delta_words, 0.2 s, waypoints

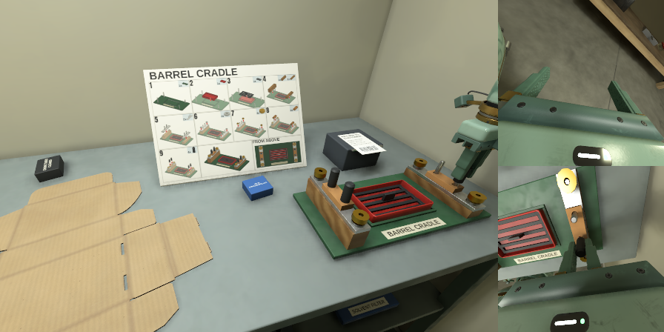R 477 295 407, 0 100 -1, 96 0 27, 17. L -285 855 -417, 29 51 -81, -82 -31 -48, 110. Base. Head -14 34. Camera 1238, 0 56 83, 100 0 0

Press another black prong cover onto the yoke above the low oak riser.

R left 1 down 7 close 17 L right 0 B500500500
